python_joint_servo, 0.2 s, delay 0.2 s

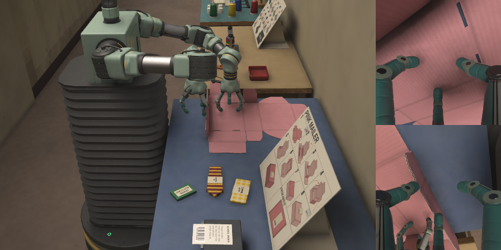R joints 98 23 -109 130 -126 89 135, 360 -67 105, 7 0 -100, -61 79 -5, 74, tips 0 -45 146, 39 22 147, -39 23 146. L joints 70 24 -83 93 -143 109 124, 500 88 26, 0 -1 -100, 0 100 -1, 70, tips 0 42 145, 39 -21 145, -37 -22 145. Torso joints 345. Base. Camera 434 -1546 980, -7 84 -54, 100 6 -4
right.servo_j([1.703, 0.393, -1.901, 2.272, -2.194, 1.551, 2.348])
right.gripper.move(0.074)
right.move_thumb(0.000, -0.045, 0.146)
right.move_index(0.039, 0.022, 0.147)
right.move_middle(-0.039, 0.023, 0.146)
left.servo_j([1.222, 0.417, -1.444, 1.632, -2.499, 1.898, 2.155])
left.gripper.move(0.070)
left.move_thumb(0.000, 0.042, 0.145)
left.move_index(0.039, -0.021, 0.145)
left.move_middle(-0.037, -0.022, 0.145)
torso.move(0.345)
base.move(0.000, 0.000, 0.000)

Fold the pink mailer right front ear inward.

right.servo_j([1.565, 0.465, -2.053, 2.314, -2.457, 1.498, 2.379])
right.gripper.move(0.073)
left.servo_j([1.170, 0.390, -1.455, 1.608, -2.530, 1.860, 2.182])
left.gripper.move(0.069)
left.move_thumb(0.000, 0.042, 0.144)
left.move_index(0.037, -0.022, 0.144)
left.move_middle(-0.036, -0.021, 0.144)
